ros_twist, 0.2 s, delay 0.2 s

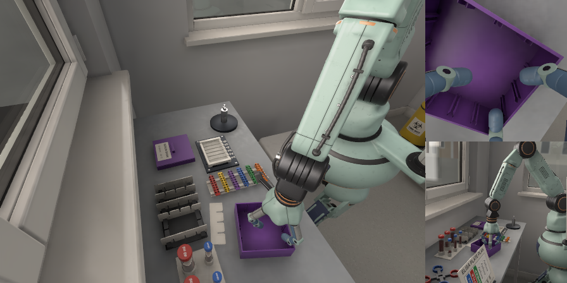R 330 184 43, -1 -1 -100, -96 29 0, 58, tips 0 -37 139, 32 18 139, -32 18 138. Base. Camera 565 369 595, -23 -68 -69, -95 32 -1

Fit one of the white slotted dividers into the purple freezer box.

twist: {linear: {x: 0.122, y: -0.086, z: 0.054}, angular: {x: 0.00, y: 0.00, z: 0.00}}
gripper: {position: 0.058}
thumb: {thumb_x: 0.000, thumb_y: 0.000, thumb_z: 0.000}
index: {index_x: 0.000, index_y: 0.000, index_z: 0.000}
middle: {middle_x: 0.000, middle_y: 0.000, middle_z: 0.000}
cmd_vel: {linear: {x: 0.000, y: 0.000}, angular: {z: 0.00}}
